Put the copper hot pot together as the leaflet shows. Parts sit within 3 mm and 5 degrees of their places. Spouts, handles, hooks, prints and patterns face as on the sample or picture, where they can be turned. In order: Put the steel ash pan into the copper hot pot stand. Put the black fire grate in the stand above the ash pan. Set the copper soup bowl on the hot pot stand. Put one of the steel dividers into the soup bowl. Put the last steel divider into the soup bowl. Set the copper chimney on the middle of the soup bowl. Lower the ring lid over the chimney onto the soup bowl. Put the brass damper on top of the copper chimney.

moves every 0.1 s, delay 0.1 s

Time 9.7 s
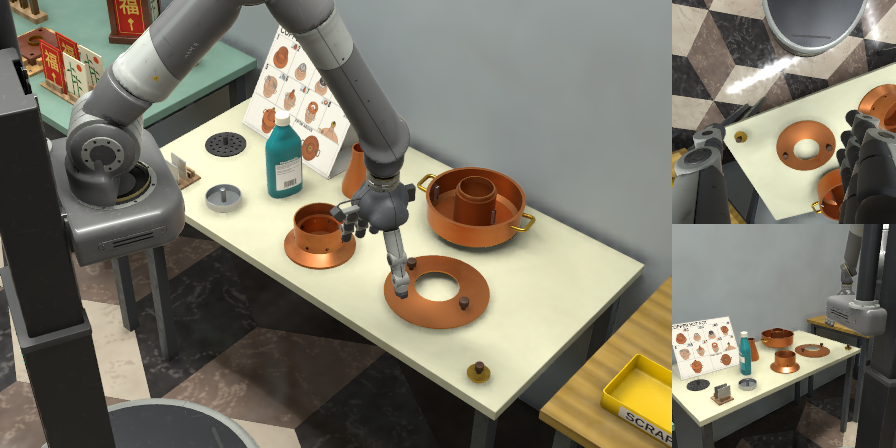C540 R518825610500600500460500592152t500408676i530590678m500590678r470590678e464673605

hold
B505500500
B517500500
B533500500
B545500500
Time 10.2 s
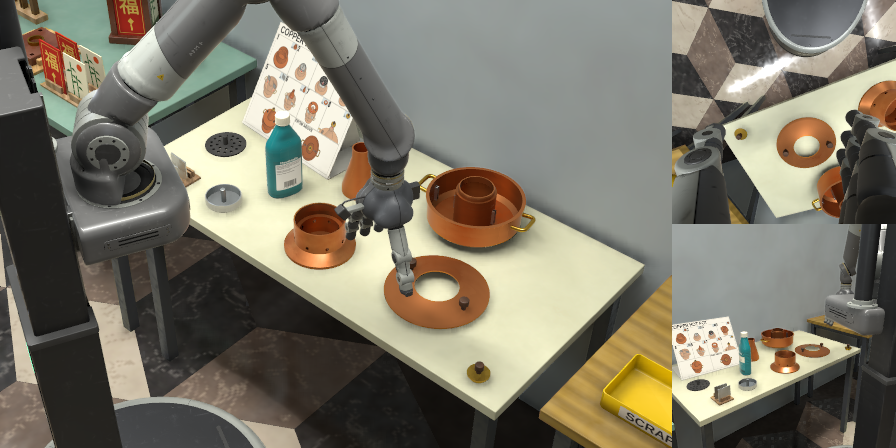C540 R522824612501600500460500592152t500408676i530590678m500590678r470590678e466673607

B550500500
B547500499
B538500499
B524500500
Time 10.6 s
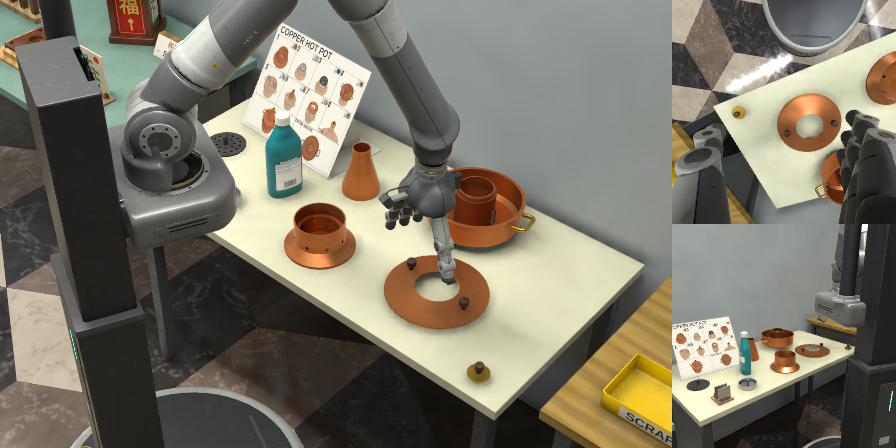C540 R542825620500600500461500592152t500408676i530590678m500590678r470590678e485673615

hold
hold
B500500500
Ri500504499r500504499
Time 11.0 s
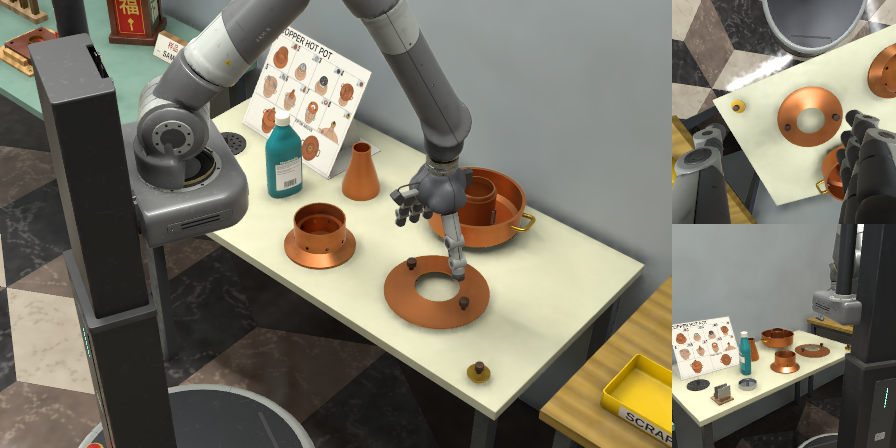C540 R545825622500600500461500592152t500408676i530590678m500590678r470590678e491673617

Ri500514494r500514494
Ri500522488r500522488
Ri500521488r500521488
Ri500516489r500516489
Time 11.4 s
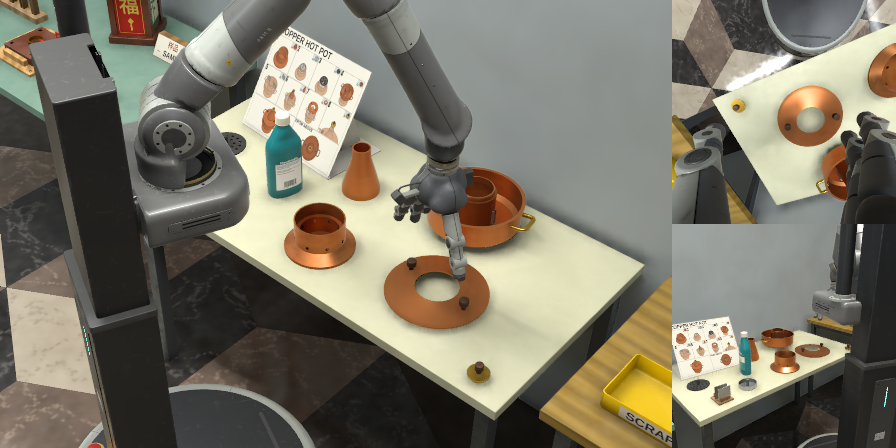C540 R545825622500600500461500592152t500408676i530606671m500590678r470606671e491673617

Ri500513490r500513490
Ri500509492r500509492
Ri500511491r500511491
Rt500502500i500507494m500499500r500507494
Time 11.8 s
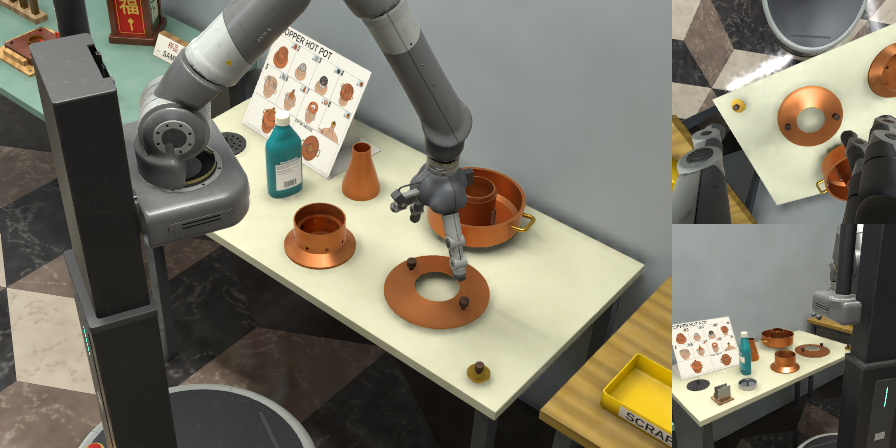C540 R545825622500600500461500592152t500407676i530619662m500590678r470619662e491673617

R498497502t500510500m500490500
R494492505t500512500m500488500
R486489513t500511499m500489499
R478489522t500509499m500490499
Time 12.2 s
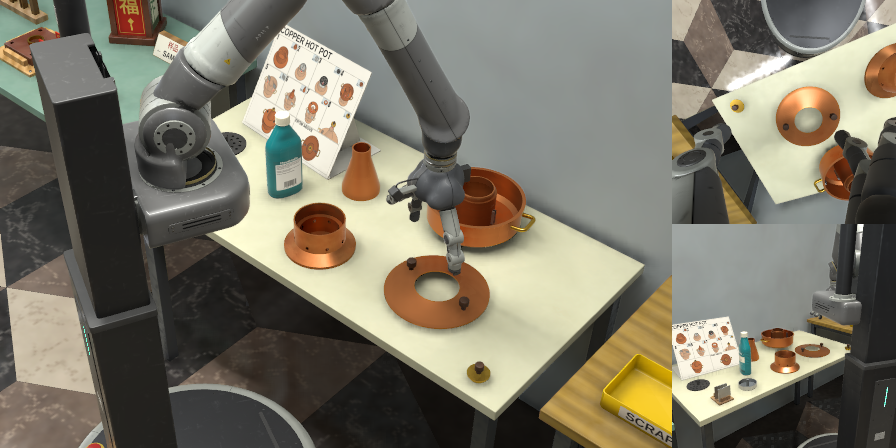C540 R543823624500600500461500592139t500417676i530625657m500579679r470625657e490672618

R469492529500501500500t500508500m500489500
R464495533t500507500m500488500
R463497535500501501500t500507500m500488500
R462498536500502501500t500507500m500488500
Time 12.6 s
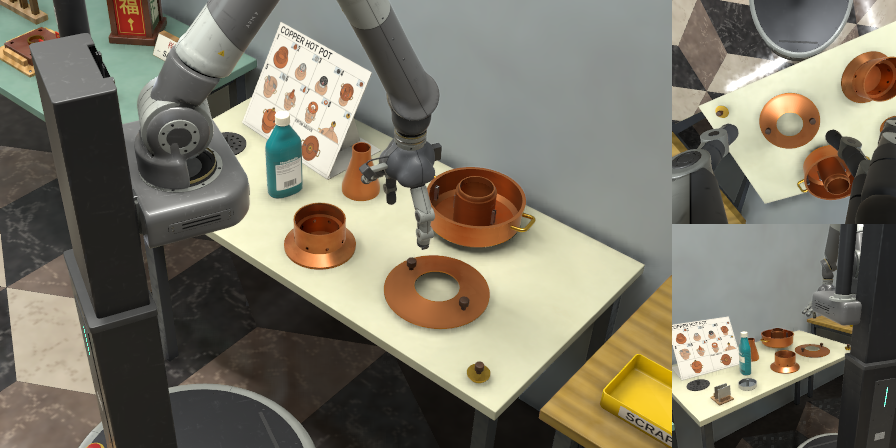C540 R529820637500600500462500592117t500426676i530625657m500566678r470625657e481666624

R462499536500503500500t500507500m500488500
R462500536500502500500t500508500m500488500
R461500535500502501500t500509500m500488500
R462501535500503501500t500509500m500488500
